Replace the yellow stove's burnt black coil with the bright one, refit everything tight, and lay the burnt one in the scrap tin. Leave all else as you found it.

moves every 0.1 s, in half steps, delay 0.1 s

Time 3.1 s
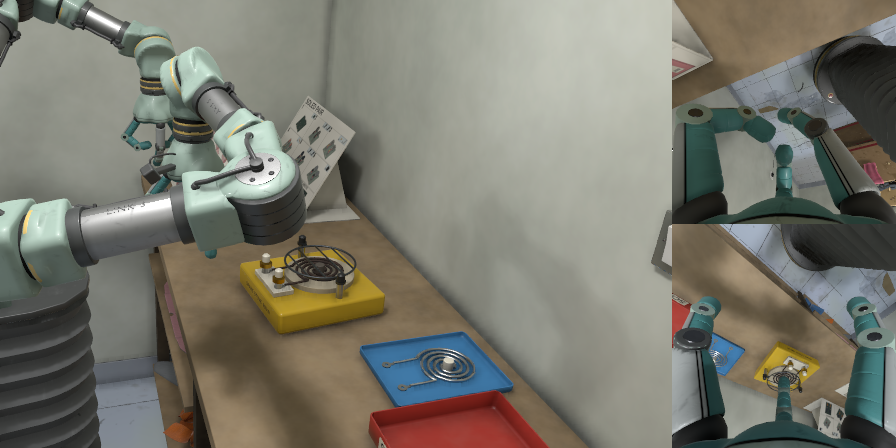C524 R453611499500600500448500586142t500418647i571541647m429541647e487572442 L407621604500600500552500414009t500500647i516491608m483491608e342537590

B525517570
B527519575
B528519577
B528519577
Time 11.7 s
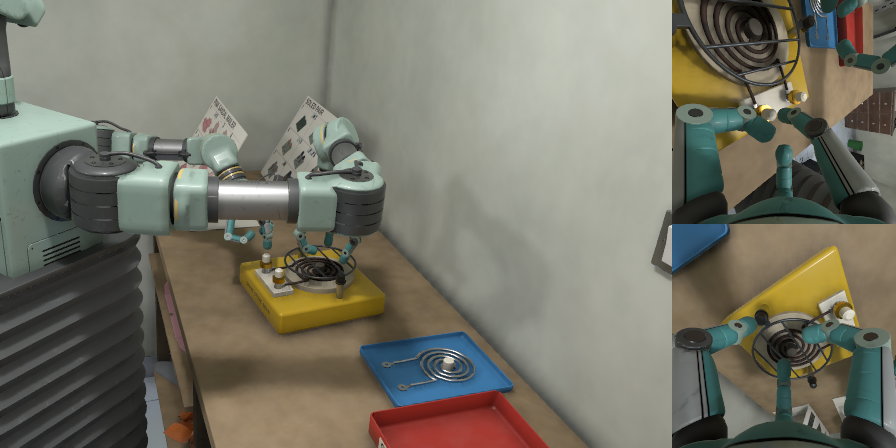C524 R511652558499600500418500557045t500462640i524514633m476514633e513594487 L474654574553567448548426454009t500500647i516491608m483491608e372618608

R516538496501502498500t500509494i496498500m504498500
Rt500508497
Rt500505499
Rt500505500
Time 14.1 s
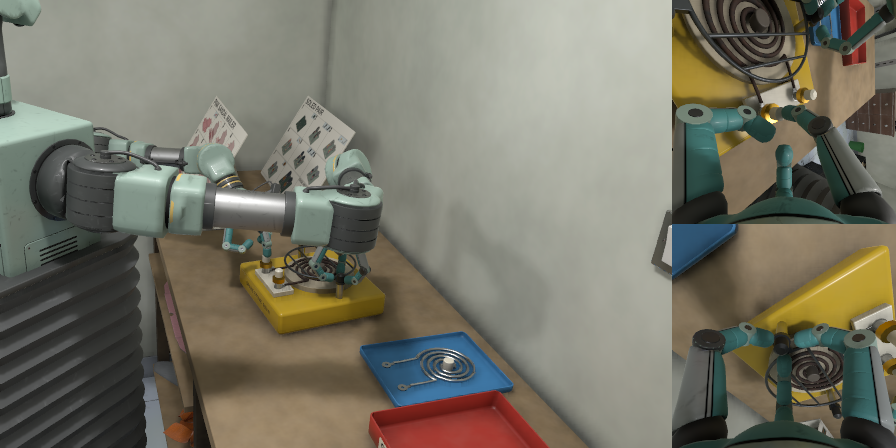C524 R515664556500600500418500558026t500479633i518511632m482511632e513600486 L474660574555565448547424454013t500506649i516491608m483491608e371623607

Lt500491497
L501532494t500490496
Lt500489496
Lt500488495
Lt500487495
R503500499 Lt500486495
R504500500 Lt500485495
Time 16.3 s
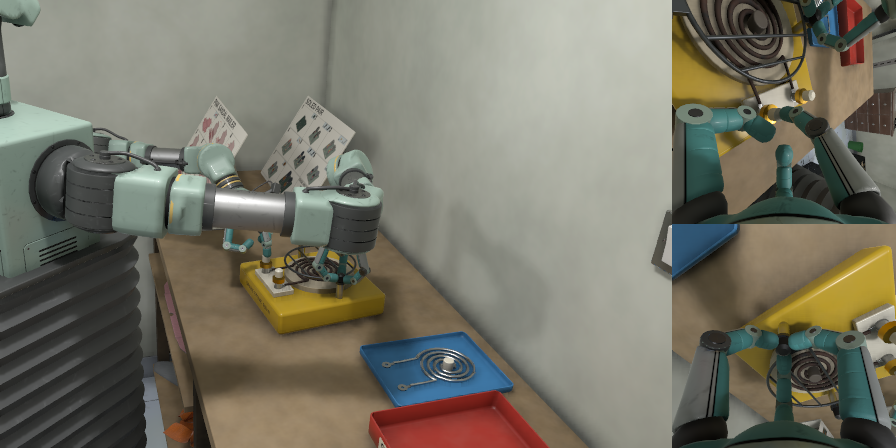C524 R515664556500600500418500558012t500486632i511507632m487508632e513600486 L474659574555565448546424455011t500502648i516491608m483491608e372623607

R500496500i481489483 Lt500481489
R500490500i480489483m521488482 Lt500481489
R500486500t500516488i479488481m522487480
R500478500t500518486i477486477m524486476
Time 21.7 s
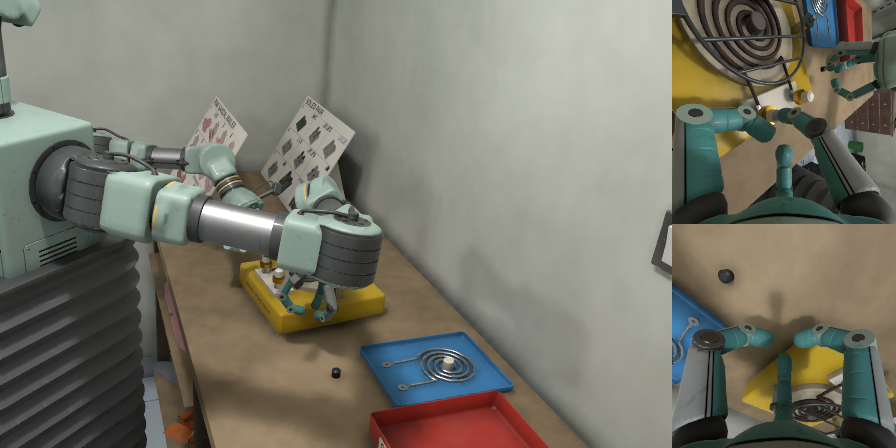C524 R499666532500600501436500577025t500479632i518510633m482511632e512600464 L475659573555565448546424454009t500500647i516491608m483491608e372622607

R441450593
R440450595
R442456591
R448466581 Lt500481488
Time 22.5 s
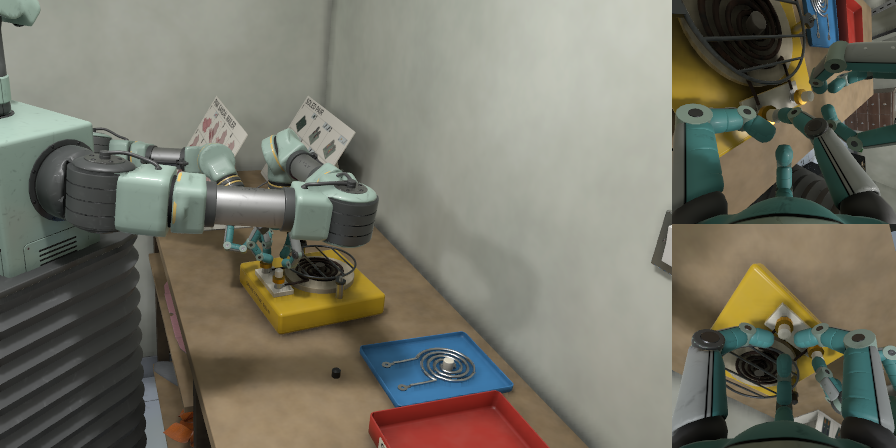C524 R483658557500600500436500577025t500479632i518510633m482511632e512601493 L474659573555565448546424454009t500500647i516491608m483491608e372622607

hold
hold
R500516500e499502502 Lt500482489
R500530500
R500536500
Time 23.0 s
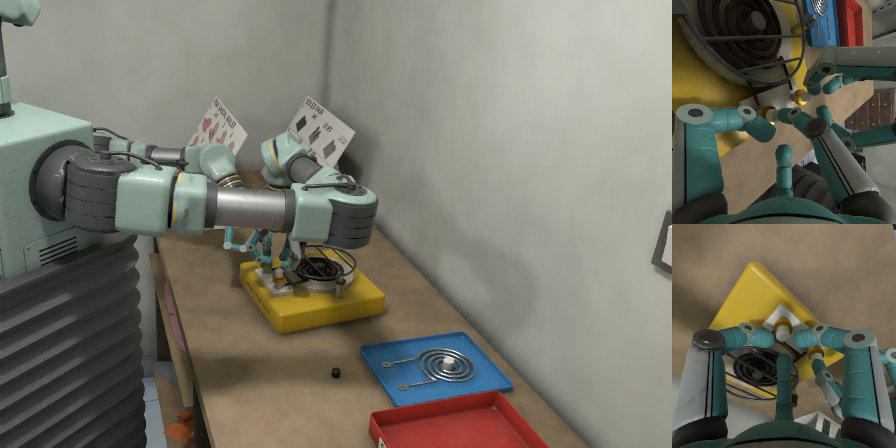C524 R483660557500600500436500577025t500479632i518510633m482511632e512602493 L475659573555565448546424454009t500500647i516491608m483491608e372622607

R500530500
R500518500
hold
Lt500482489
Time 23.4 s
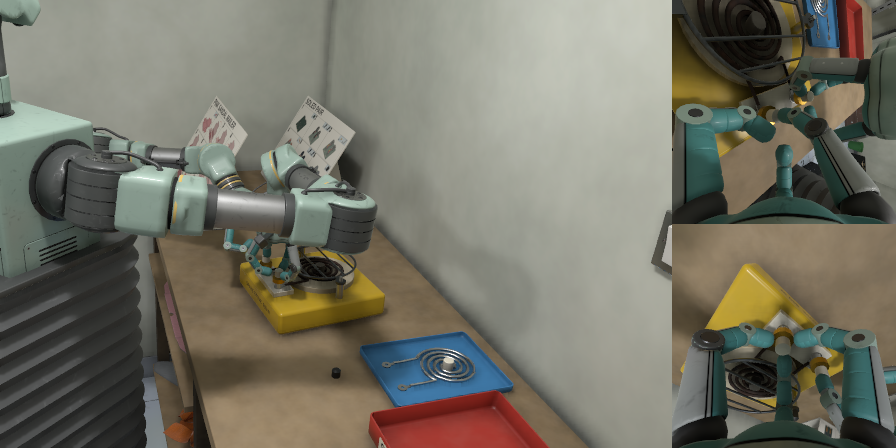C524 R483665557500600500436500577025t500479632i518510633m482511632e512604493 L475659573555565448546424454009t500500647i516491608m483491608e372622607

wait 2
Rt500505500i496497500m504497500
hold
Ri496497500
Rt500504500i496498500m504497500 Lt500483489
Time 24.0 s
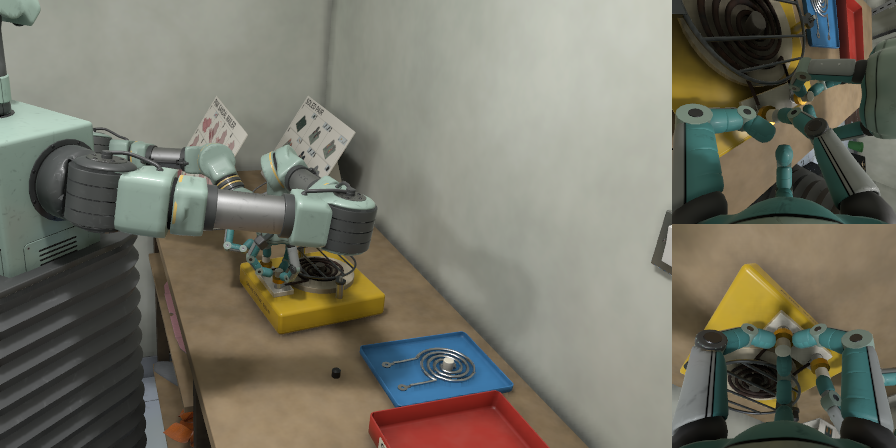C524 R483665557500600501436500577018t500483632i515508633m485509633e512604493 L475659573555565448546424454009t500500647i516491608m483491608e372622607

Rt500504500i496498500m504498500
Rt500499500i496498500m500501500
Rt500500499i499500499m502499499
Rt500508494i489494491m512493491
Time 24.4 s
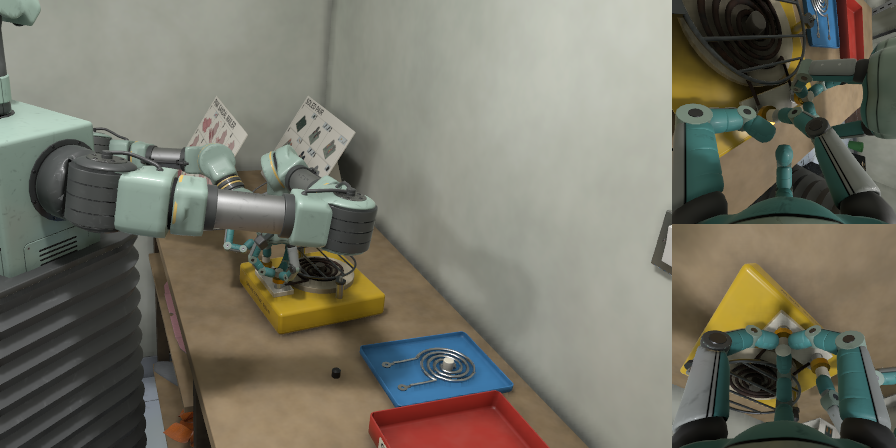C524 R483665557500600501436500577015t500484633i512507633m486508633e512604493 L475659573555565448546424454009t500500646i516491608m483491608e372622607

Rt500516489i481489482m520488482 Lt500482489
Ri481489482m521488481
R499496502i482489484m520488483
R499490502 Lt500481489
R499484502
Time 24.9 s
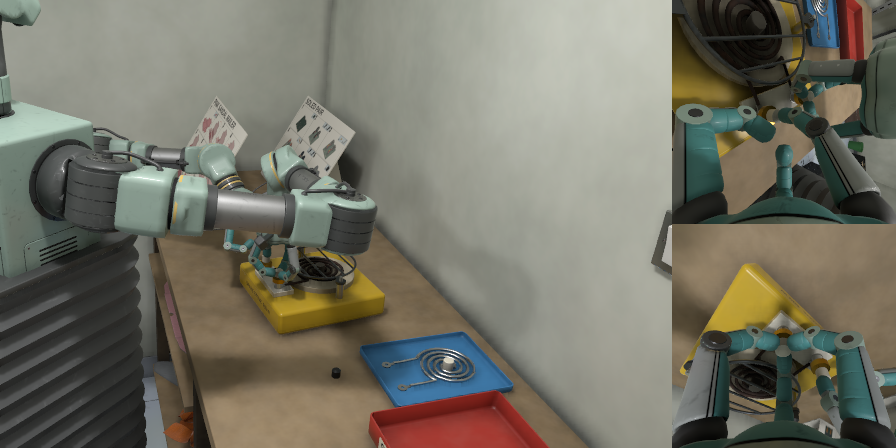C524 R483665557500600500436500577011t500486632i511506632m488507632e512604493 L475659573555565448546424454009t500501647i516491608m483491608e372622607

R500478500t500516488i479488481m522486479
R502480501t500514490i481490484m519487482
R502480501
R500478500 Lt500480488
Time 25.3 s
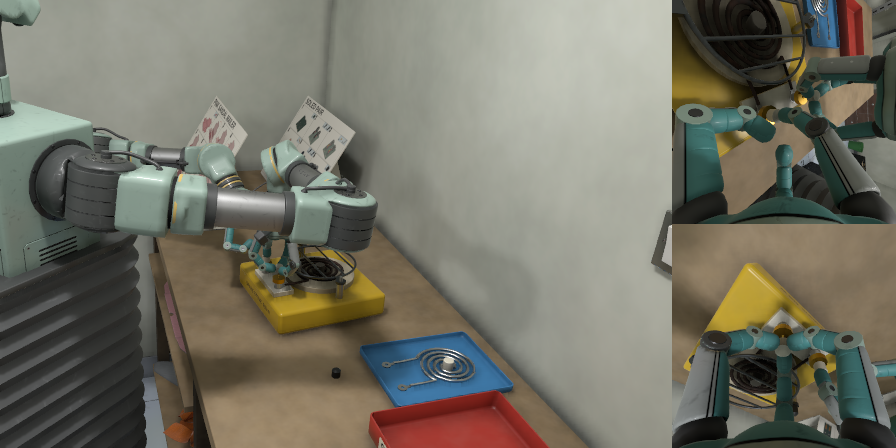C524 R483662557500600501436500577011t500486632i511506632m488507632e512602493 L474659573555565448546424454010t500501647i516491608m483491608e372622607

R500478500
R500482500
hold
hold
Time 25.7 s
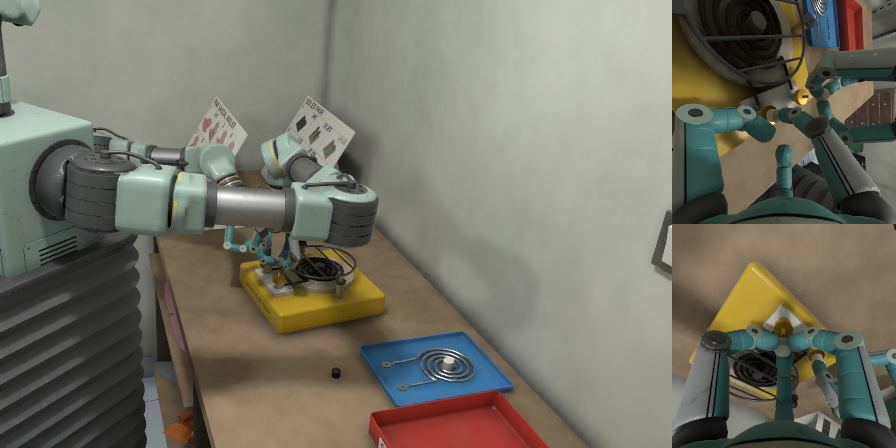C524 R483658557500600501436500577011t500486632i511506631m488507632e512600493 L474659573555565448546424454009t500500647i516491608m483491608e372622607

Lt500480488
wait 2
R507510476500496500500t500512492i485492488m516489486 L496528500
R514522446500490500500t500510494i488493491m514490489 L496514500
R524534414499484502500t500508495i489494492m512491490 L496500500
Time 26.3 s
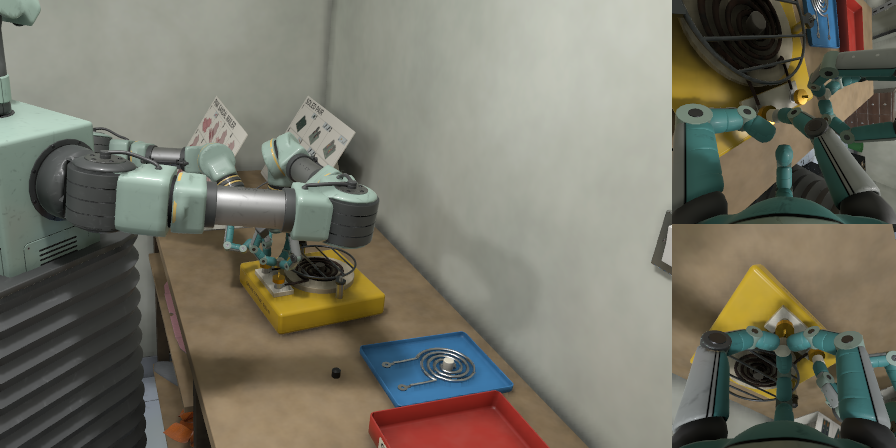C524 R484659555500600501435500576011t500486632i511506632m488507632e512600492 L474659573555565448547424454009t500500647i516491608m483491608e372622607

R527540394499478502500t500507496i491495494m510492492 L496486500t500481488
R528544384498472499500t500506496i492495494m509492492 L495472501
R527546383498468499500i493496495m509493493 L491460506t500484488
R527544383500468500500m508494493 L491460515503496502500t500494495
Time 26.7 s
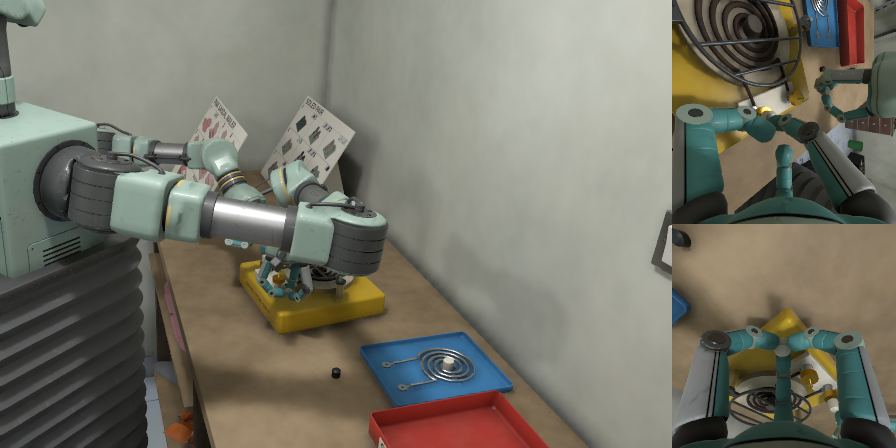C524 R490668533500600500423500563011t500485632i511506632m487506632e513602468 L475655573554567448548426454022t500481636i516491608m483491608e372619608

R527544383500468500500t500506497i494497496m508494494 L493474524504488505500t500514509
R530546380501470498500 L496504545510470511500t500519512
R530548385500472500500t500505497 L497534563513454517500t500517510
R526554403500476500500 L495554577513442522500
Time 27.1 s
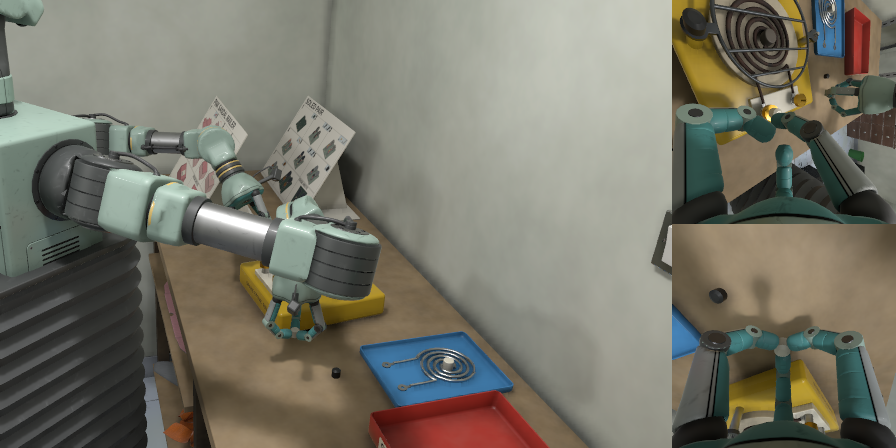C524 R496677512500600500412500547012t500485632i511506632m487506632e508599445 L474655581557573461560431459012t500496645i516491608m483491608e370614610

R517560426498482499500 L495562574513442522500
R509554459i495497497m507495495 L497562552508456517500
R503542480 L498552527505476510500
R500522496500500500500 L498534508502490504500
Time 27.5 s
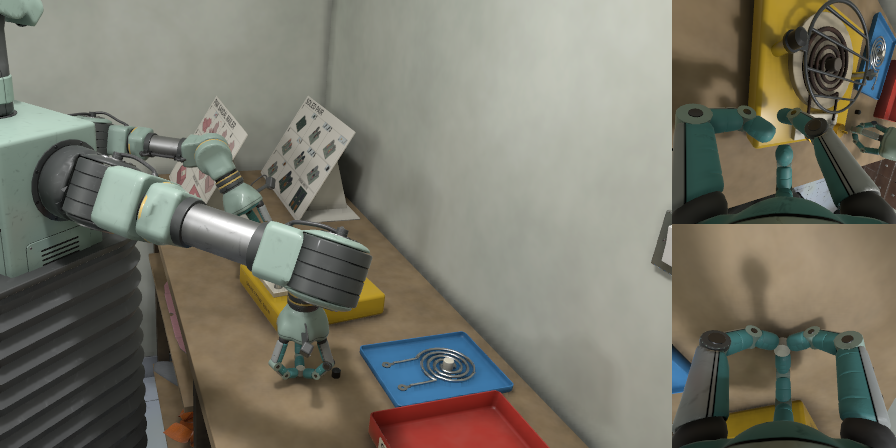C524 R498686502500600500408500540012t500485632i511506632m487506632e505597439 L474665592556580481576440475010t500499646i516491608m483491608e370614611

hold
hold
Rt500506497i494496496m508495494
Rt500505497i495496497m507495495
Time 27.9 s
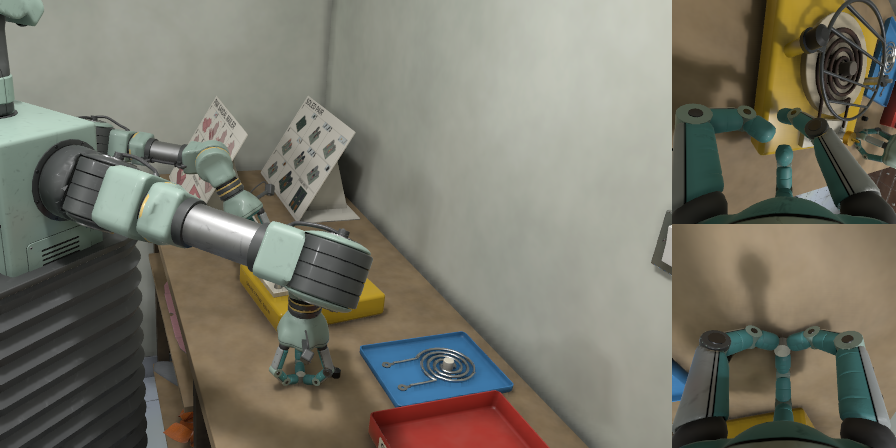C524 R498688502500600500408500540012t500485632i511506632m487506632e505598439 L474668593556581483577441476010t500499646i516491608m483491608e371616610

hold
hold
R496498500
R494496499
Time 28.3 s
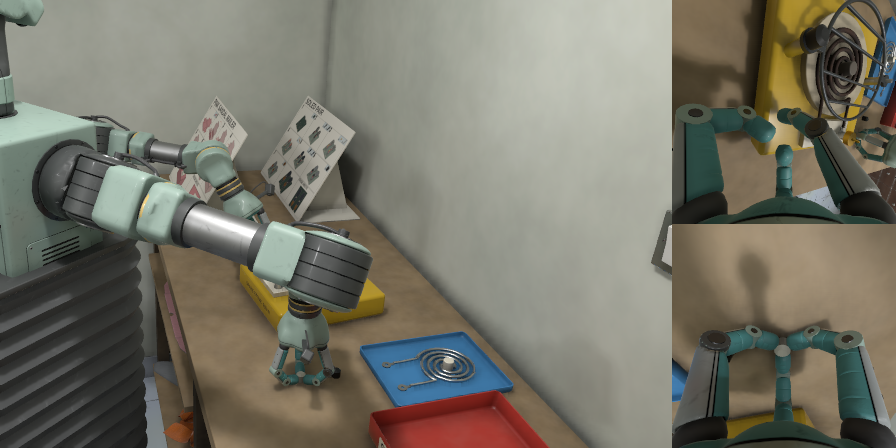C524 R498688502500600500408500540012t500485632i511506632m487506632e505598439 L474668593556581483577441476010t500499646i516491608m483491608e371616610

hold
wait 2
R498496499t500504497i496497497m505496496
Rt500501499i499499499m502499499
R498494499t500499500i501500500m499500500
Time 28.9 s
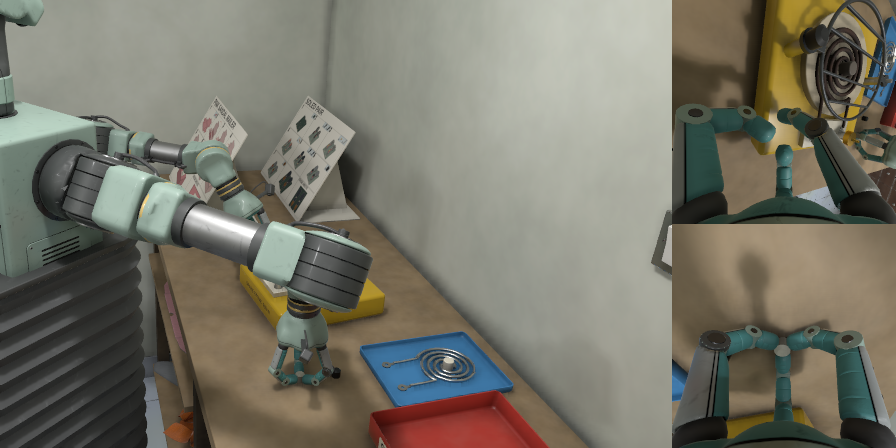C524 R498688502500600500408500540012t500485632i511506632m487506632e505598439 L474668593556581483577441476010t500499646i516491608m483491608e371616610

R497494501t500498500i502501500m498501500
R497490501t500497500i503502500m497501500
R497486501t500496500i504502500m497502500
R497464501t500496500i505504500m496503500
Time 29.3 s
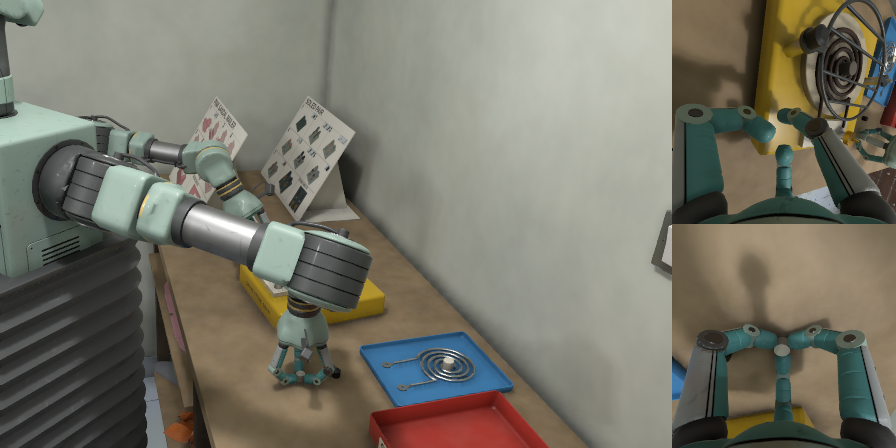C524 R498687502500600500408500540018t500482632i514507632m485507633e505598439 L474668593556581483577441476010t500499646i516491608m483491608e371616610

R496442507500498500500t500498500m498503500
R496420530500496500500
R494414560500494500500
R493426589500492500500
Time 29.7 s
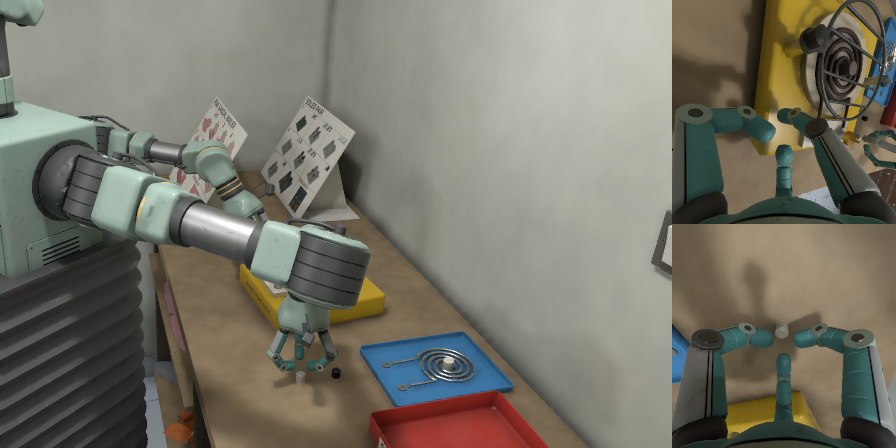C524 R498677505500600500408500539025t500479632i518510632m482510633e505596440 L474668592556581483577441476010t500499646i516491608m483491608e371616610

R493444608500490500500e537518602
R492460617500488500500e535514620
R490468620500488500500
R488474619501488498500
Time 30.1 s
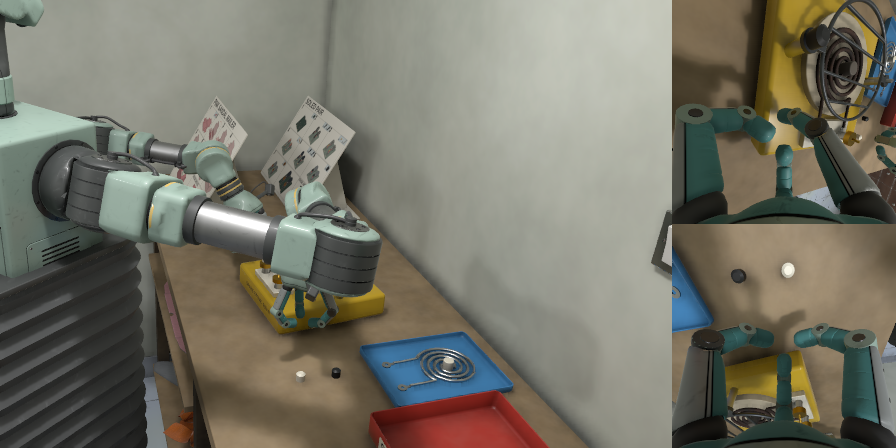C524 R497667525500600500405500532025t500479632i518510632m482511633e512599459 L474668593556581483577441476010t500499646i516491608m483491608e371616610

R488474619501488498500
R490474620501488498500
R490474620500488500500
R490474620500488500500
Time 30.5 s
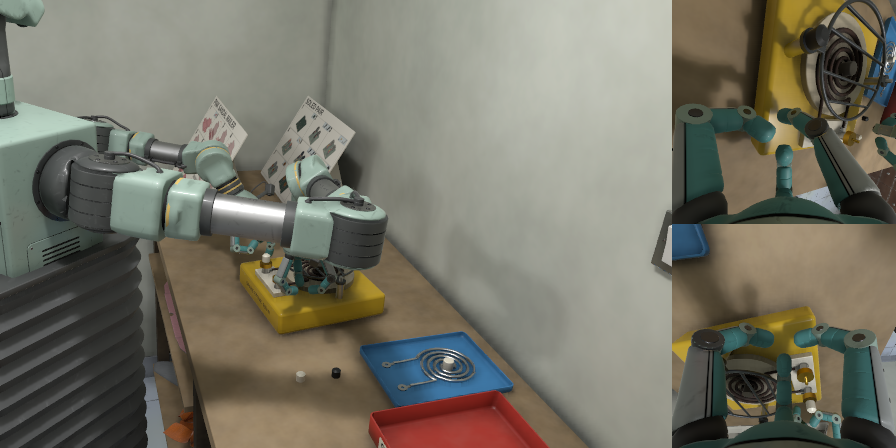C524 R496663547500600500403500525025t500479632i518510632m482511633e513600482 L474668593556581483577441476010t500499646i516491608m483491608e371616610

R490474620500488500500
R490474620501488498500
R490474620501488498500
R491474619501488498500
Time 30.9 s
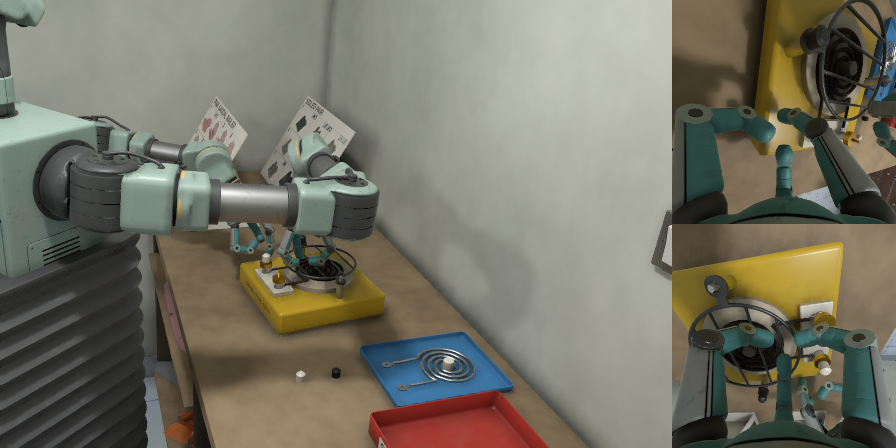C524 R494659570500600499402500517025t500479632i518510632m482511633e510598504 L474668593556581483577441476010t500499646i516491608m483491608e371616610

R491474619503490499500
R490478616503492499500
R491486607501494498500
R493506577501496498500
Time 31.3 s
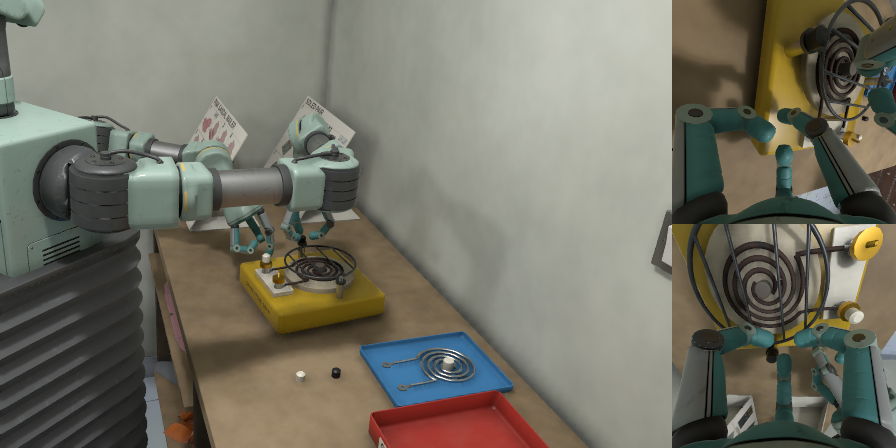C524 R493655592499600500401499511025t500479632i518510632m482511633e501595524 L474668593556581483577441476010t500499646i516491608m483491608e371616610

R495524544501496498500
R498524515
R498510503
hold
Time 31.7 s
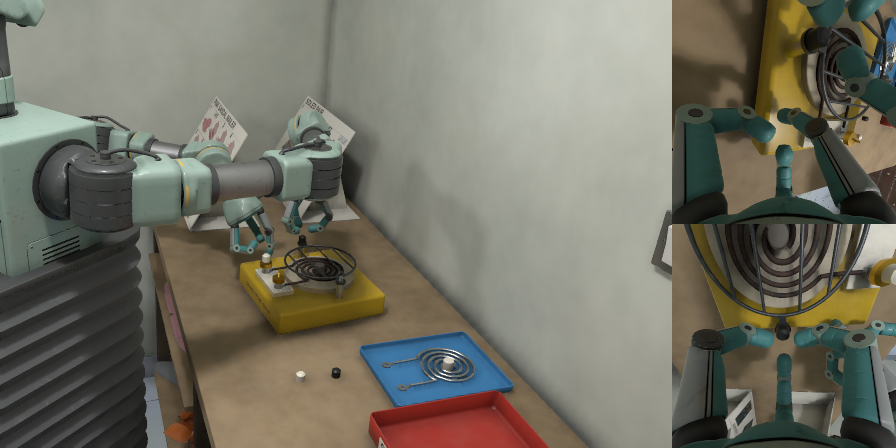C524 R493659600500600499400500509025t500479632i518510632m482511633e497597530 L474668593556581483577441476010t500499646i516491608m483491608e371616610

hold
hold
hold
hold
hold
